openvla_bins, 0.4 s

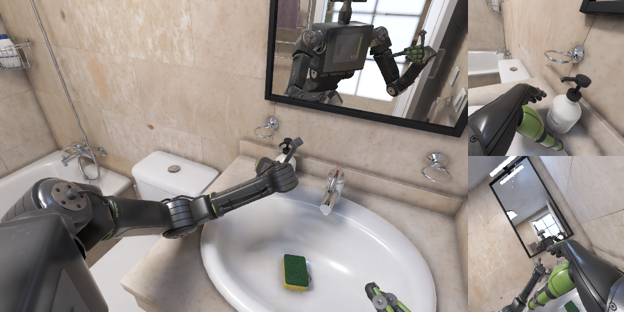R 111 189 289, -47 -37 80, 76 -63 16, 96, tips 15 -12 123, 21 106 124, 4 106 125, -13 107 122, -28 104 102. L 150 50 926, 49 23 84, 75 37 -55, 94, tips 15 8 124, 21 -101 126, 4 -101 125, -12 -102 122, -28 -101 104. Camera 1492, -1 -83 -56

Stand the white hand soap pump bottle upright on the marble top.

128 128 128 128 128 128 255 128 128 128 128 128 128 128 128 128 128 128 128 128 128 128 141 123 147 128 128 128 250 128 128 128 128 128 128 128 128 128 128 128 128 128 128 128
